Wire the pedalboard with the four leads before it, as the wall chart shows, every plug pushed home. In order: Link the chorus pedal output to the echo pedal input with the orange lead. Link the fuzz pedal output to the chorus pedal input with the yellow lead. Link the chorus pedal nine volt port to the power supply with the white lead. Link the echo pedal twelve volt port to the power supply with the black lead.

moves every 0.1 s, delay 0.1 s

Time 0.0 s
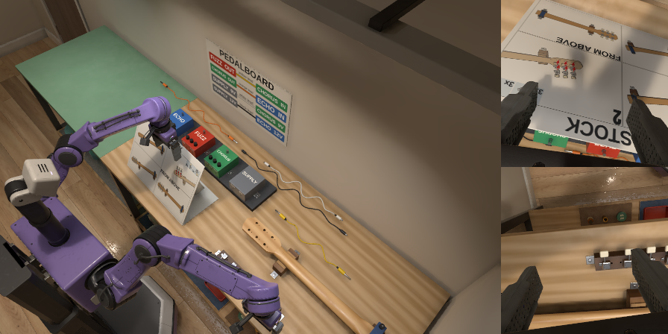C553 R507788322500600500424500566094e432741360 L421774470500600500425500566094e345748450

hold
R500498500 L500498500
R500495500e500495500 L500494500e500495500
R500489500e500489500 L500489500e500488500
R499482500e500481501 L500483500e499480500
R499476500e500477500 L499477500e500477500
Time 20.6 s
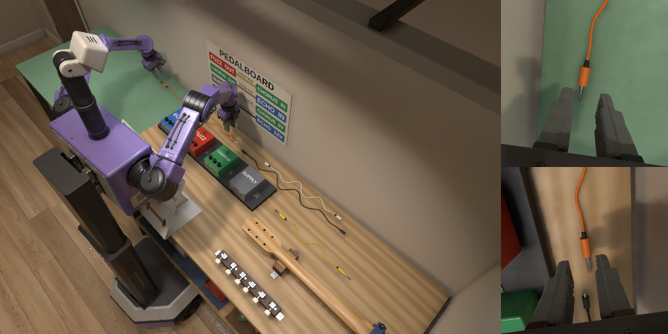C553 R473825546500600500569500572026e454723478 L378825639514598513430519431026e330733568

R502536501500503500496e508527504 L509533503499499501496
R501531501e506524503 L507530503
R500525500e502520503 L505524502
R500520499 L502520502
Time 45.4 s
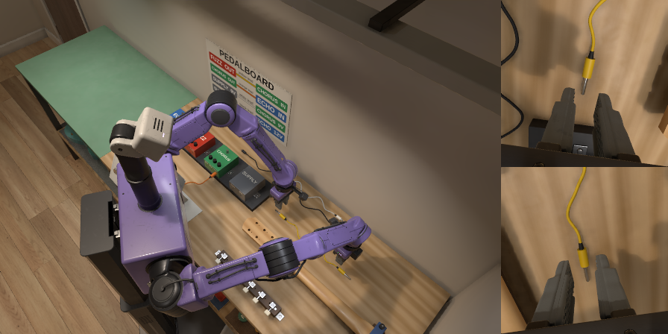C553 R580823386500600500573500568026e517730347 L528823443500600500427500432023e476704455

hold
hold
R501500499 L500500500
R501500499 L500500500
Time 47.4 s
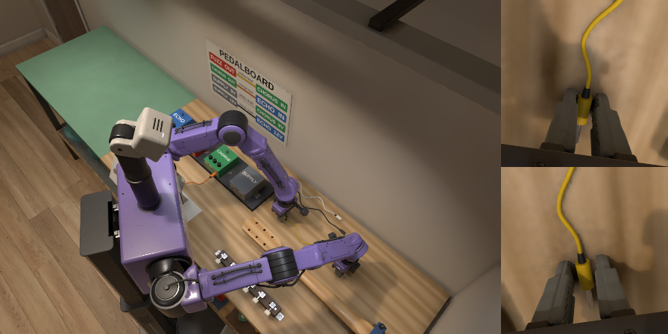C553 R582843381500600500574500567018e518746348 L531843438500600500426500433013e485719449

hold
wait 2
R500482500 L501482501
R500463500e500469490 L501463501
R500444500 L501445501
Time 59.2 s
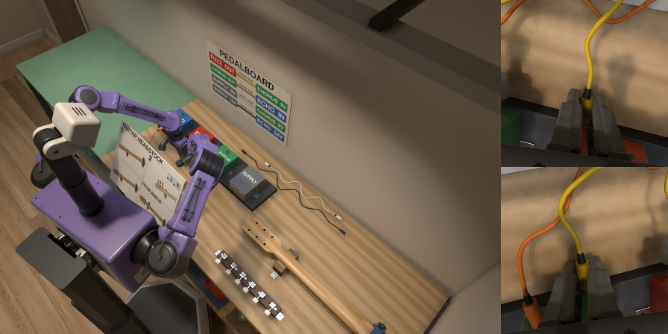C553 R441833490488599512431483571013e465728418 L424833507511599487431517571013e353730491

R511500510 L512499512
R512500511 L512499511
R513500512 L513499512
R513500512 L512499512501499499500
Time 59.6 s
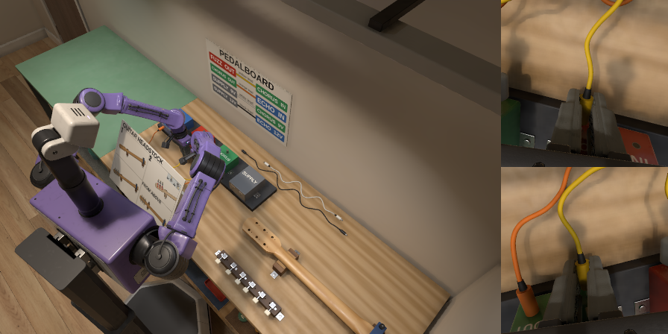C553 R444833493487599511431483571013e466732419 L427833510511599487432517571013e356732491

R514501513 L514499513
R515501515 L515499515
R515501515 L515499515
R514500513
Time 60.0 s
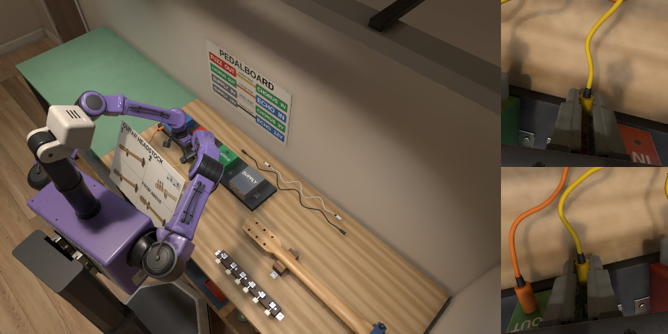C553 R445833494487599510431484571013e466735420 L428833511511599487431517571013e358734491

hold
R508500507
hold
R507500506 L507499506
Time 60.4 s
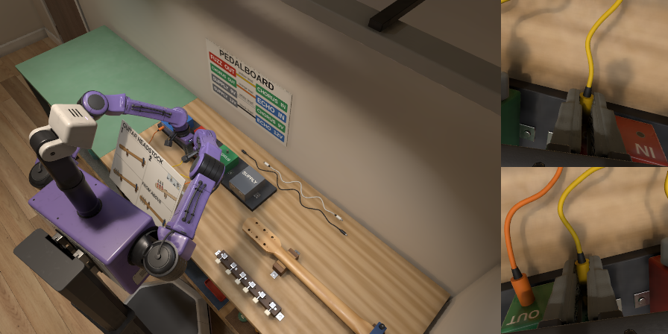C553 R446833495488599511431483571013e466735420 L429833513511599487431517571013e359735491

R503500502 L503499503e494499502
R499500499 L499500499
R499500498501500500500
R499500497 L499499499
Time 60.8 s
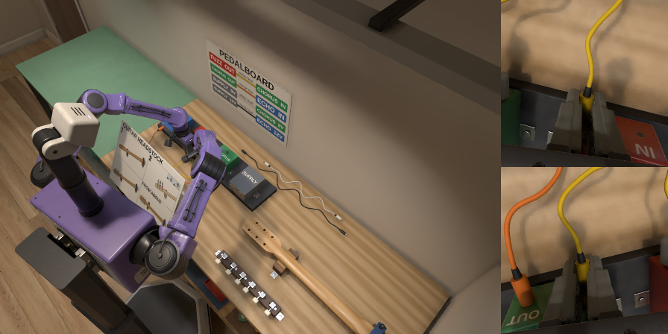C553 R446833495488599512431483571013e466734419 L429833513512599488431517570013e358734491

hold
R499500498 L499499499
hold
hold
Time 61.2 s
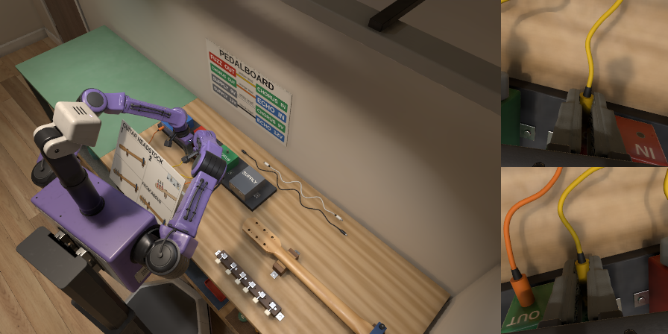C553 R446833495488598513431482570013e466732419 L429833513512598488431517570013e357733492

R500500499 L500499500
R501500500499500500510 L501499501500500500510
hold
hold
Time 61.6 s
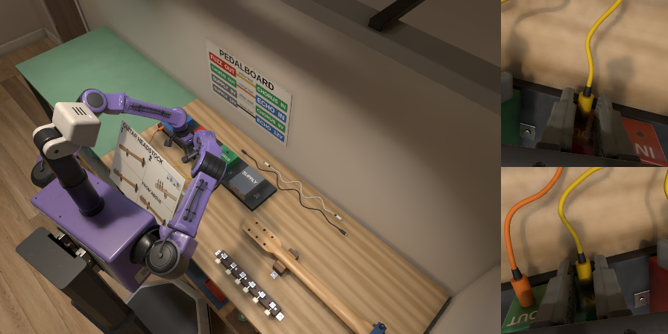C553 R446833495488599512431483571023e466733419 L429832513512598488431517570023e357734491

hold
R501498500 L500499500
R502489499 L499490501
R502478498 L499478502
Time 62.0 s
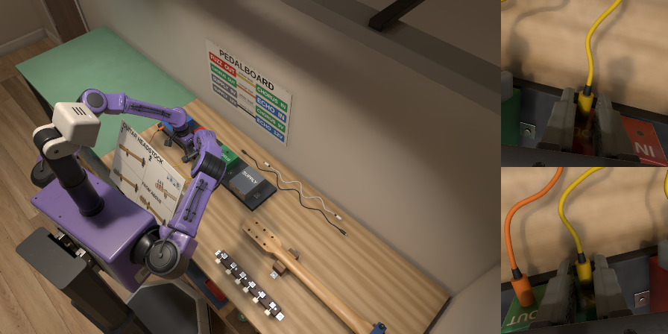C553 R446833495488599512431483571023e466733419 L429832513512598488431517570023e357734491

R502464499 L499464501
R501455500 L501456500
R500452500500500500500e504473489 L501451499e488476496
R500452501e504476489 L501453499e489479495
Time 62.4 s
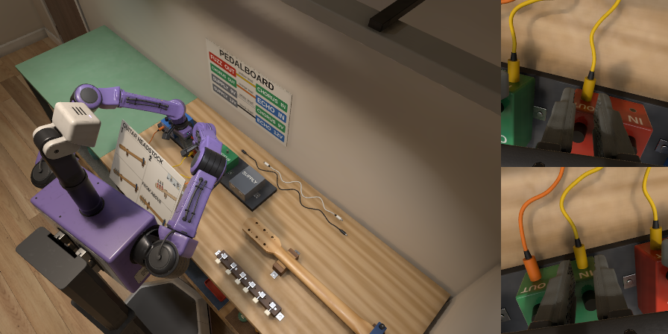C553 R447820495488599512431483571023e467725417 L429820513512599488431517570023e355727491

R499460500 L500460499e491483496
R499469500 L500470500
R500483500 L500483500
L500493500
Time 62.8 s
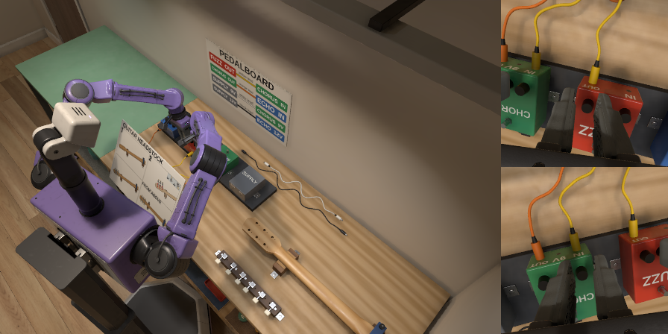C553 R447806495488599512431483571023e468718414 L429806513512598488431517570023e351721489

hold
R500500500
hold
B501500499
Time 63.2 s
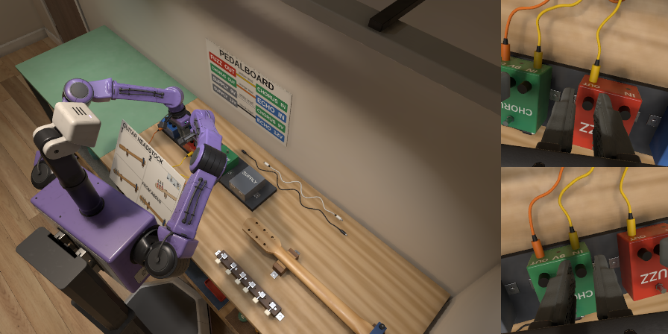C553 R447805495488599512431483571023e468717413 L429805513512598488431517570023e351720489

B508500492
B522500477
R503501501 L503501501 B537499461
B549498448
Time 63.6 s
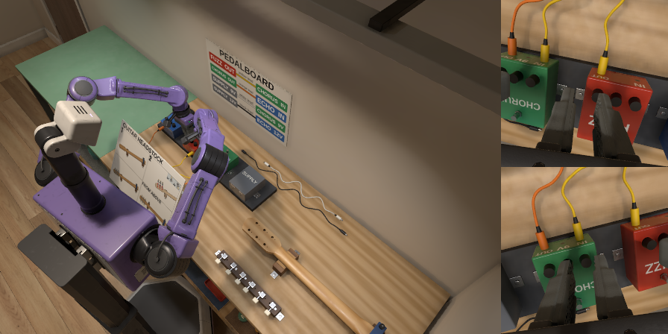C553 R453804496489599513434483573023e471717414 L436804515513598488434517573023e356720493

B555497442
B557497441
R500499498 L501499498 B553497446
L498497497 B543498455
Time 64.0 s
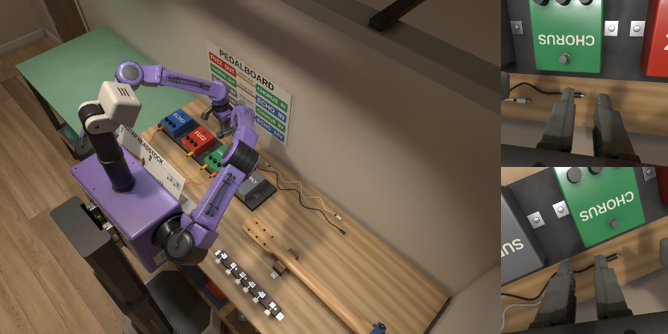C553 R489806501490599514447483583023e490717416 L476806522509598485447517583023e389720512

B530499469
L496498499 B514499486
R495498500
L494497499
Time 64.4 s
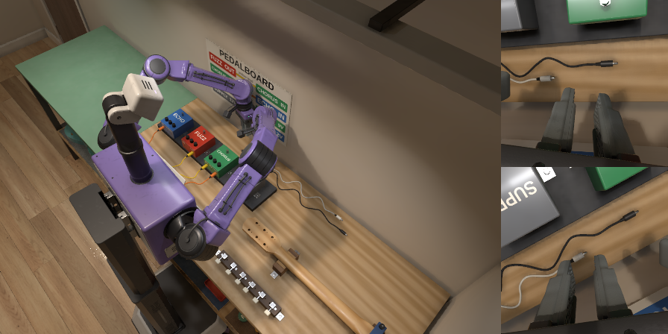C553 R506806501491598515454483587023e502717416 L494806523508599485453517587023e411720521

hold
L500500500
hold
R502501500
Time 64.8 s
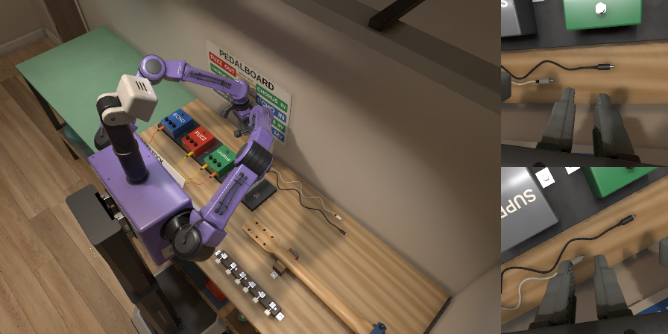C553 R504805501492599515453483587023e501717416 L491805523509598485453517587023e410720521

hold
hold
hold
hold
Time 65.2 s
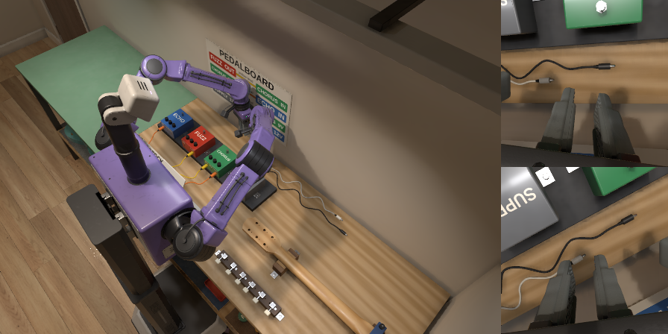C553 R503805500492599515453483587023e501717416 L491805523508598485453517587023e410720521

hold
R510502493500504500500 L503502498500494501500 B500500500
R518504485500508500500 L505504496500487501500
R530506476500513500500 L509506493500480501500
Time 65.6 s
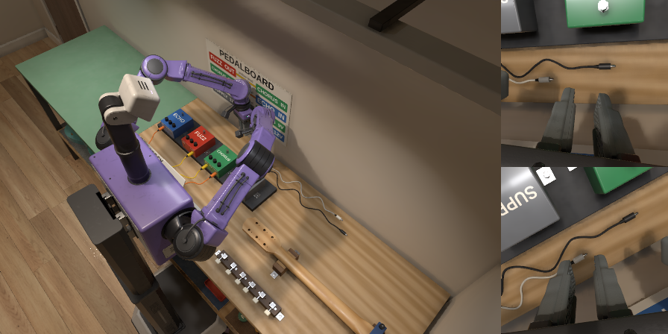C553 R505806499492599515456483588023e502717416 L492806522508599485450517585023e410720521

R536508470500516500500 L511507491501476502500
R541508468500518500500 L513508491501474502500
R541509468500518500500 L512509491500473502500
R540509468499518500500e514496480 L512509492500473501500e515497489
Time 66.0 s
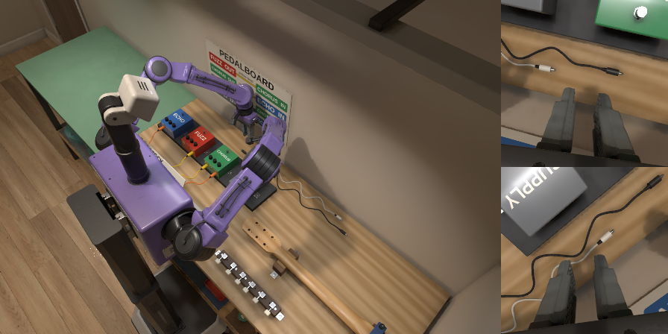C553 R518809489495598517474483595023e506713410 L496808519510599489427515567023e415718517

R540509468499518500500 L511509492500473502500e514498489
R540509468499518500500 L511509492501473502500
R541509468500518500500 L512509491500473502500
R541509467500518500500 L512509490500473502500
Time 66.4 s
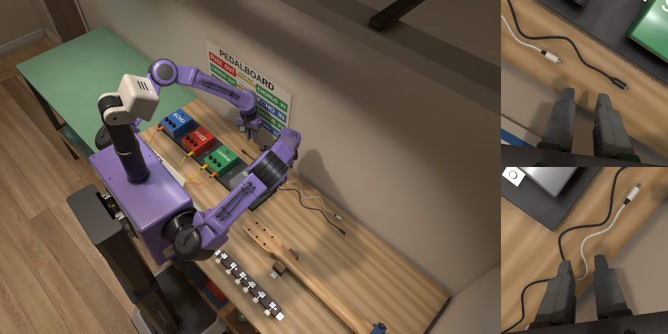C553 R533812478498599516496483599023e511712403 L500812517511599492409513538023e420717513

R540508467500518500500 L512508491500473502500
R540508468499518500500 L511508491501473502500
R540508468499518500500 L511508492501473501500
R541509468499518499500e511506486 L511509491501473502500
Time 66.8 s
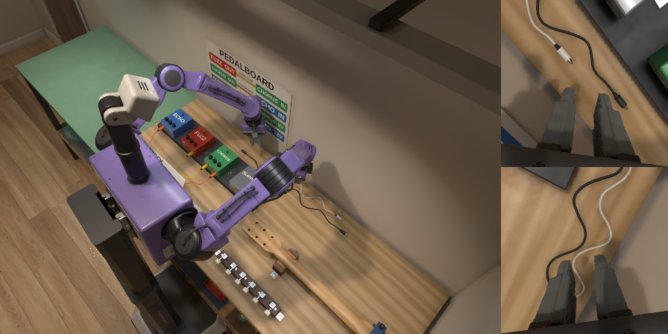C553 R547815466502599516518484597023e514712397 L504815513510599496401510505023e427716506

R540509468499518499503 L511509492500473502500
R540509468500518500500 L511509491500473502500
R541509467500518500500 L511509491501473501500e516507484
R540509467500517500500 L511509491501474502500e516509484
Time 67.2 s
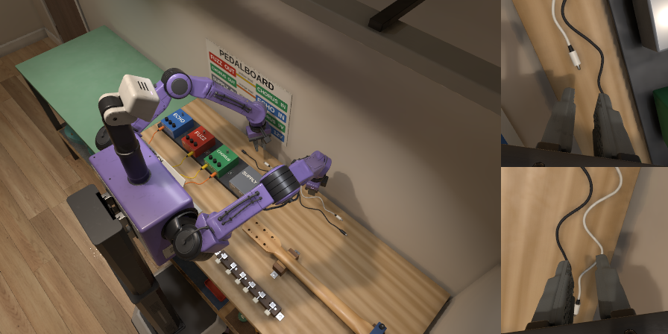C553 R562818455505599515539484591026e518714392 L508818510508600500404508472023e434717499

R540508468499518499500 L511508491501474502500
R540508468499518499500 L511508492500474502500
R538509469499517500500 L510509491500474501500
R532507473500514500500 L509507493500478501500
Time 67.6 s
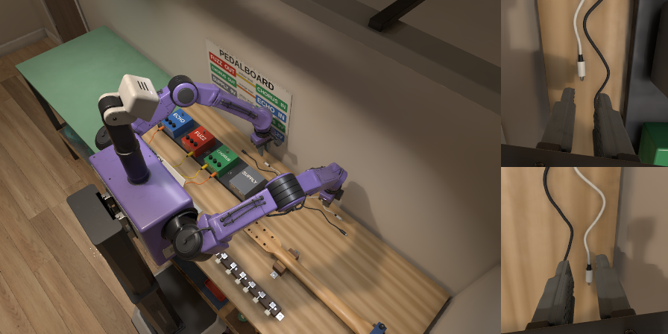C553 R576821443509599513558485580026e522718389 L512821507505600503418506442023e440720493

R525506479500511500500 L507506494500483501500
R514502489500507499500 L504503497500490501500
R506501495
hold
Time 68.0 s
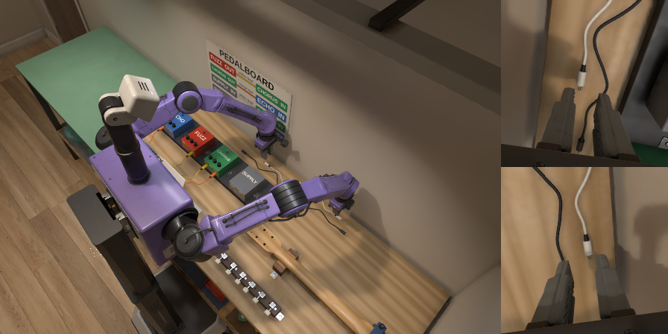C553 R585823436510599511568485572026e524722387 L515823505503600503431505427023e443723489

hold
hold
R501510502 L501510500
R502521504 L503521500501501500500
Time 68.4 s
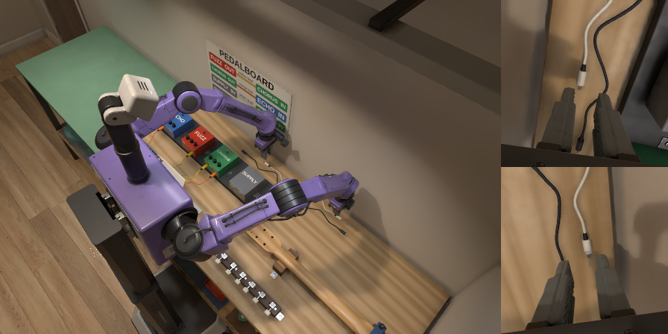C553 R585823436511599511568485572026e524722387 L515823505503600503431505427023e443724489

R503531506 L504531501
R505533506500501500500 L505534502501501499500
R504531506 L504532501
R503527504 L503528501
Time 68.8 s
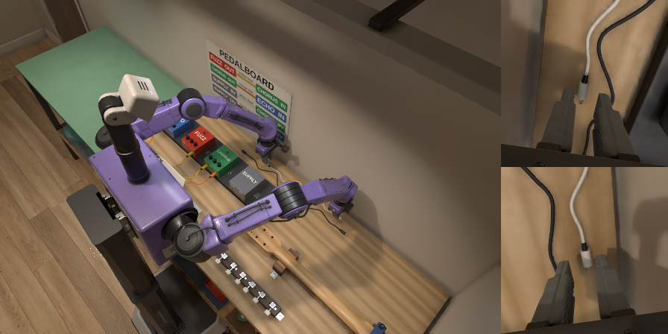C553 R586834438510599511569485571026e525730390 L516834506503600504431505428023e446731489

R502522503 L501522501
R501517502 L500518501
R501511501 L500511500
hold
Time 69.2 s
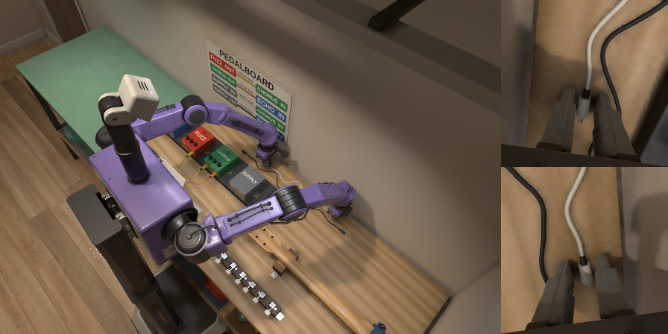C553 R587841439510599511569485571026e526738392 L517842506504600504431506428023e447739488

hold
R500500500500500500474 L500500499500500500477
hold
hold
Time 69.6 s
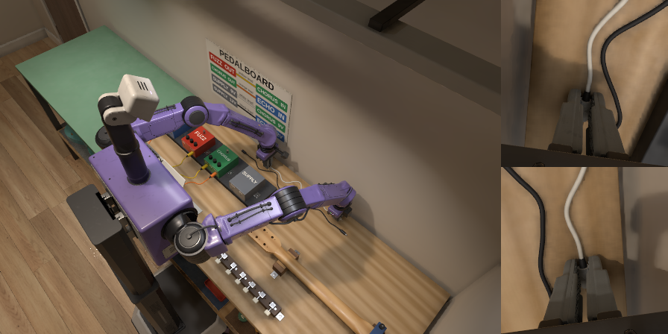C553 R587842439510599511569485571011e526739393 L517843506504600504431506428011e447740488

hold
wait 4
L501500501
hold
hold
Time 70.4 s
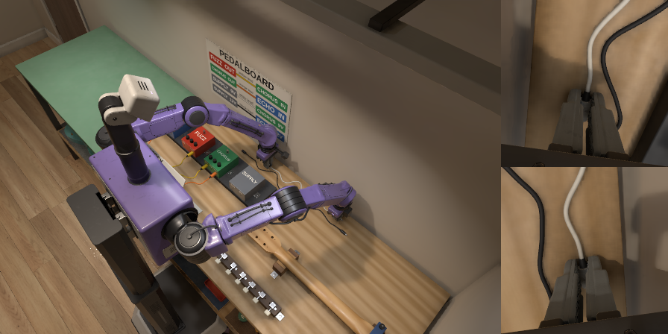C553 R587842439510599511569485571011e526739393 L517843506504600504431506428011e447740488

hold
hold
R498486499500499500500e501487492 L498485499500502500500
R494470498500496500500e500472489 L495470497500504500500
R485453496499490500500e497453483 L489453493500510500500e488452505
